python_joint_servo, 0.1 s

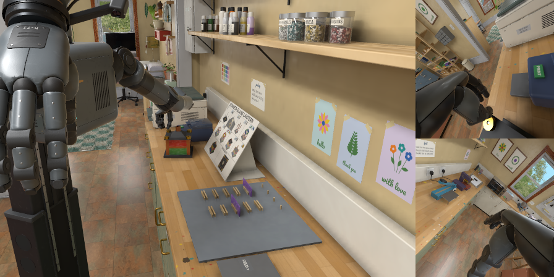R joints 60 114 -42 97 -100 91 -117, 478 -499 530, -1 0 -100, 50 -87 -1, 96, tips 17 -13 122, 29 106 123, 6 107 125, -18 107 121. L joints 18 50 124 37 -79 -63 75, -61 831 123, 0 1 -100, 96 -28 -1, 21, tips 18 -30 123, 25 -68 124, 6 -68 124, -13 -41 66. Torso joints 849. Base. Camera 739 -763 660, -31 89 -32, 95 33 0
right.servo_j([1.056, 1.992, -0.742, 1.700, -1.744, 1.580, -2.046])
right.gripper.move(0.096)
right.move_thumb(0.017, -0.013, 0.122)
right.move_index(0.029, 0.106, 0.123)
right.move_middle(0.006, 0.107, 0.125)
right.move_ring(-0.018, 0.107, 0.121)
left.servo_j([0.317, 0.880, 2.167, 0.645, -1.386, -1.104, 1.305])
left.gripper.move(0.021)
left.move_thumb(0.018, -0.030, 0.123)
left.move_index(0.025, -0.068, 0.124)
left.move_middle(0.006, -0.068, 0.124)
left.move_ring(-0.013, -0.041, 0.066)
torso.move(0.849)
base.move(0.000, 0.000, 0.000)

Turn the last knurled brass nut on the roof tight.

right.servo_j([1.056, 1.986, -0.741, 1.696, -1.748, 1.582, -2.046])
left.servo_j([0.353, 0.857, 2.146, 0.679, -1.392, -1.114, 1.308])
left.gripper.move(0.025)
left.move_thumb(0.017, -0.026, 0.123)
left.move_index(0.025, -0.067, 0.124)
left.move_middle(0.006, -0.067, 0.124)
base.move(0.000, 0.000, -0.001)
